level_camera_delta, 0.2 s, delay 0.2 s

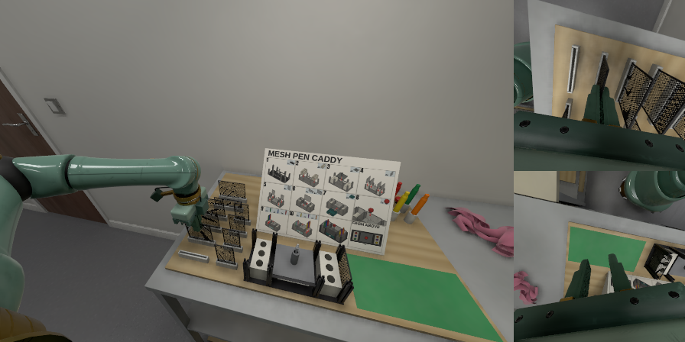R 445 265 118, 0 100 -1, -98 0 -21, 29. L -186 445 349, 0 100 0, 21 0 98, 2. Base. Camera 546, 0 56 83, 100 0 0

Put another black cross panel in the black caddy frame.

L502453497500502500498 B500500500
